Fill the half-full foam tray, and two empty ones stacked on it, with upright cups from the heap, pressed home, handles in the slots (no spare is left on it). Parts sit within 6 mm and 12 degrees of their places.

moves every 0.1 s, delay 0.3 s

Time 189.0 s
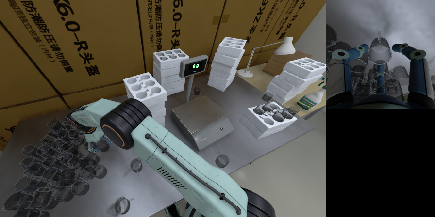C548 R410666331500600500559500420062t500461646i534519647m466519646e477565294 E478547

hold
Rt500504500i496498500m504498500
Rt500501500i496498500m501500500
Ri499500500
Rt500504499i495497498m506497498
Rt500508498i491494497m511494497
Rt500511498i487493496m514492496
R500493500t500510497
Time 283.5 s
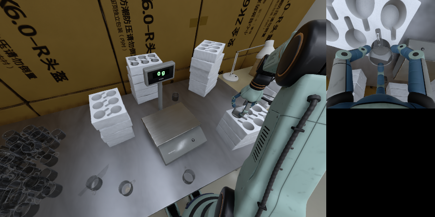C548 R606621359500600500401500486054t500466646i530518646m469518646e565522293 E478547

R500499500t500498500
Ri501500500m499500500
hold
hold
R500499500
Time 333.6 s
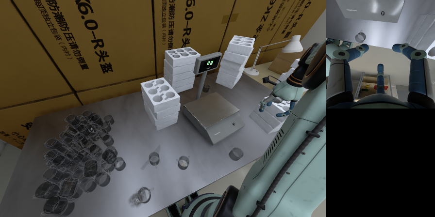C548 R628607345500600500600500506062t500461647i534520646m466519646e570520286 E478547

B500538500
B500538500
B500537500
B500535501
B500534501
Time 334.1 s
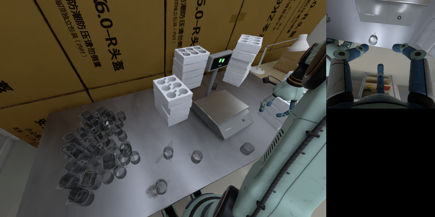C548 R629606345500600500600500506062t500461647i534520646m466519646e570520286 E478547

B500532500
B500530500
B500530500
B500528501
B500526501
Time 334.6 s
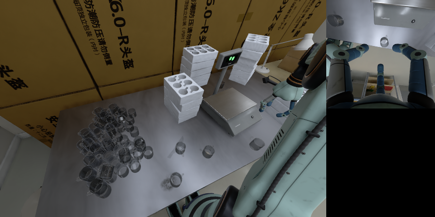C548 R629606345500600500600500506062t500461647i534520646m466519646e571519286 E478547

B500524500
B500522500
B500521500
B500518500
B500516500
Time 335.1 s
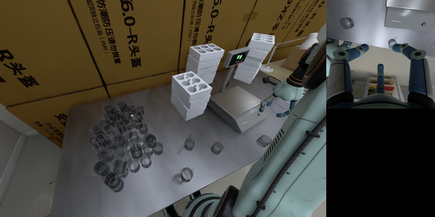C548 R629606345500600500600500506062t500461647i534520646m466519646e571519286 E478547

B500514500
B500512500
B500510500
B500507500
B500505500
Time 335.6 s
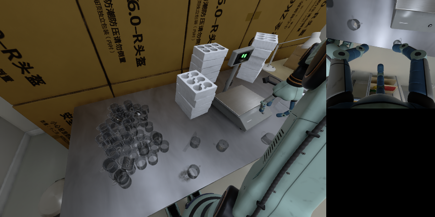C548 R629606345500600500600500506062t500461647i534520646m466519646e570520286 E478547

hold
hold
hold
hold
hold
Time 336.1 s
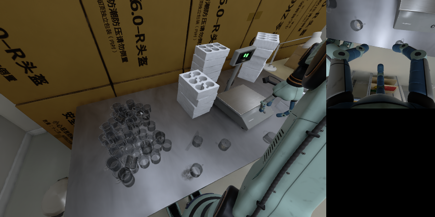C548 R629606345500600500600500506062t500461647i534520646m466519646e571520286 E478547

hold
R489501502500496500500
R478503504500492500500
R467504506500488500500
R459506507500484500500
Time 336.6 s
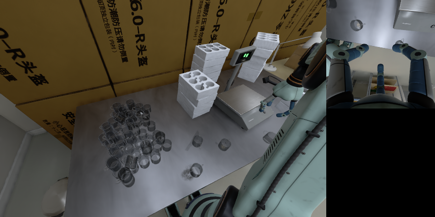C548 R629606345500600500600500506062t500461647i534520646m466519646e571520286 E478547

R451507508500481500500
R443507509500479501500
R440507510500478501500
R439508511500477501500
R439509511500477501500
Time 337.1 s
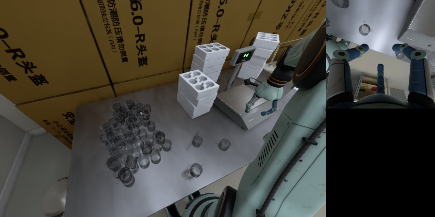C548 R609609348501600500595499531062t500461647i534520646m466519646e561516283 E478547

R438509511500477501500
R439508510500477501500
R440508510500477501500
R440508511500478501500
R440509511500478501500
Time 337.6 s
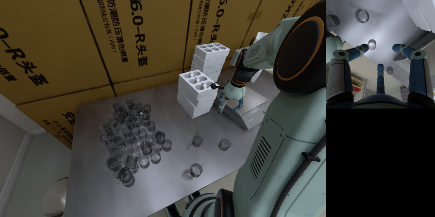C548 R576614354501600500573499568062t500461647i534520646m466519646e551514280 E478547

R438509511500477501500
R438509511500477502500
R440508511500477502500
R440508511500477501500
R438509511500477501500
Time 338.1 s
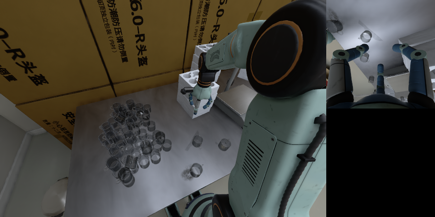C548 R543618360501600500538500593062t500461647i534520646m466519646e543516283 E478547

R438509511500477501500
R439509511500477501500
R438509511500477501500
R439509511500477501500
R439509511500477501500
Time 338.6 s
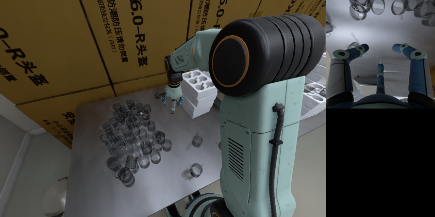C548 R510623365501600500496501600062t500461647i534520646m466519646e533522292 E478547

R439509511501477502500
R442509511501478502500
R446509510500480501500
R451508509500482501500
R458506508500484501500
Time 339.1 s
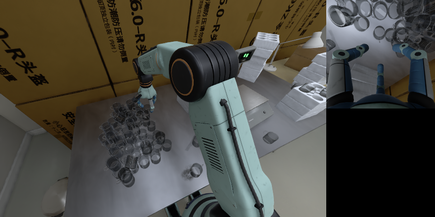C548 R476627371501600500453501588062t500461647i534520646m466519646e518534302 E478547

R465505506500487501500
R472505505501490501500
R480504504501492500500
R488502502
hold
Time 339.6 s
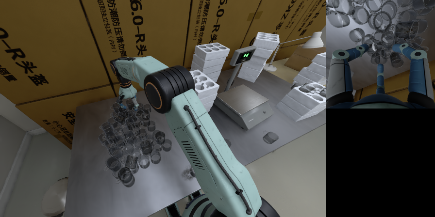C548 R451631375500600499427501568062t500461647i534520646m466519646e503551309 E478547

R500500500500500501500
hold
hold
R501502493500485500500
R503504485500470500500
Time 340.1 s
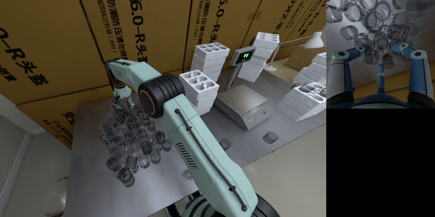C548 R445632376500600500422500563062t500461647i534520646m466519646e499556311 E478547

R503504483500464500500
R502504484500462500500
R502504485499461500500
R502505486499460500500
R502506486500460500500
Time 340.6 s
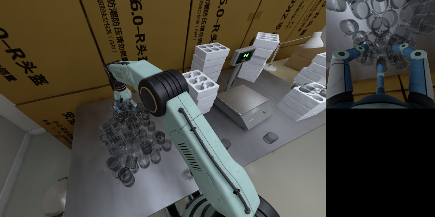C548 R446633372500600500405500531062t500461647i534520646m466519646e501551308 E478547

R502509485500462500500
R502516486500472500500
R502524488500482500500
R501525493500491500500
R500523498
